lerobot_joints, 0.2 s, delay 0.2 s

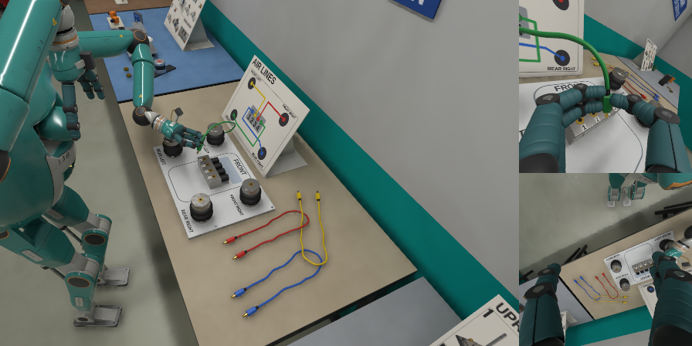R joints 123 72 -52 111 131 -116 -9, 324 -183 1231, 0 0 -100, 0 100 0, 126, tips 0 -75 146, 12 74 147, -12 74 147. L joints 78 62 -97 123 -33 -58 -130, 536 93 908, 87 -44 -20, -33 -85 41, 6, tips 0 14 130, 12 -8 131, -12 -10 131. Torso joints 454. Base. Camera 628 -818 1668, 9 71 -70, 100 -7 6
{"right_j1.pos": 122.8, "right_j2.pos": 72.1, "right_j3.pos": -52.1, "right_j4.pos": 110.8, "right_j5.pos": 130.5, "right_j6.pos": -115.9, "right_j7.pos": -9.2, "right_grip.pos": 100, "right_thumb_x.pos": 0.0, "right_thumb_y.pos": -74.9, "right_thumb_z.pos": 145.6, "right_index_x.pos": 11.5, "right_index_y.pos": 73.6, "right_index_z.pos": 146.7, "right_middle_x.pos": -11.5, "right_middle_y.pos": 73.6, "right_middle_z.pos": 146.7, "left_j1.pos": 78.3, "left_j2.pos": 62.0, "left_j3.pos": -97.4, "left_j4.pos": 122.9, "left_j5.pos": -32.8, "left_j6.pos": -57.8, "left_j7.pos": -129.7, "left_grip.pos": 4, "left_thumb_x.pos": 0.0, "left_thumb_y.pos": 13.8, "left_thumb_z.pos": 129.9, "left_index_x.pos": 11.5, "left_index_y.pos": -7.8, "left_index_z.pos": 130.5, "left_middle_x.pos": -11.5, "left_middle_y.pos": -10.0, "left_middle_z.pos": 131.1, "t1.pos": 454.4, "forward.pos": 0.0, "left.pos": 0.0, "turn_left.pos": 0.0}

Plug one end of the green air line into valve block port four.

{"right_j1.pos": 122.7, "right_j2.pos": 72.1, "right_j3.pos": -52.1, "right_j4.pos": 110.8, "right_j5.pos": 130.5, "right_j6.pos": -115.8, "right_j7.pos": -9.3, "right_grip.pos": 100, "right_thumb_x.pos": 0.0, "right_thumb_y.pos": -74.9, "right_thumb_z.pos": 145.6, "right_index_x.pos": 11.5, "right_index_y.pos": 73.6, "right_index_z.pos": 146.8, "right_middle_x.pos": -11.5, "right_middle_y.pos": 73.6, "right_middle_z.pos": 146.8, "left_j1.pos": 78.7, "left_j2.pos": 40.0, "left_j3.pos": -98.5, "left_j4.pos": 108.8, "left_j5.pos": -31.4, "left_j6.pos": -82.2, "left_j7.pos": -150.0, "left_grip.pos": 0, "left_thumb_x.pos": 0.0, "left_thumb_y.pos": -2.8, "left_thumb_z.pos": 118.0, "left_index_x.pos": 11.5, "left_index_y.pos": 5.2, "left_index_z.pos": 121.6, "left_middle_x.pos": -11.5, "left_middle_y.pos": 4.8, "left_middle_z.pos": 122.2, "t1.pos": 454.5, "forward.pos": 0.0, "left.pos": 0.0, "turn_left.pos": 0.0}
